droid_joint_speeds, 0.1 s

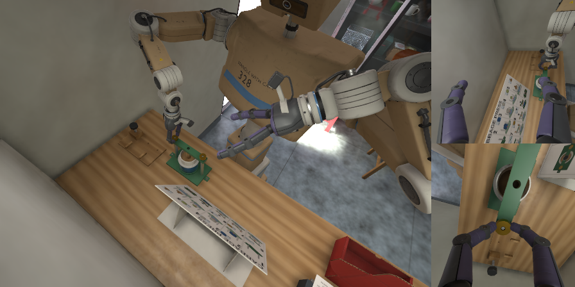R joints 97 24 -112 109 -70 -1 150, 346 -186 178, 0 1 -100, 91 42 0, 21, tips 0 -19 145, 0 19 146. L joints 105 44 -47 123 -83 6 -159, 406 130 559, 54 -61 -58, -83 -49 -26, 126, tips 0 75 146, 0 -74 147. Torso joints 668. Base. Camera 648 287 902, -46 -37 -81, -71 69 9

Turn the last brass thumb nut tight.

[-0.07, 0.02, 0.11, -0.01, -0.09, -0.04, 0.78, 0.95, 0.000, 0.000, 0.000, 0.000, 0.000, 0.000, 0.00, 0.00, 0.00, 0.01, 0.00, 0.00, 0.00, 0.00, 0.000, 0.000, 0.000, 0.000, 0.000, 0.000, 0.000, 0.000, 0.000, 0.00]
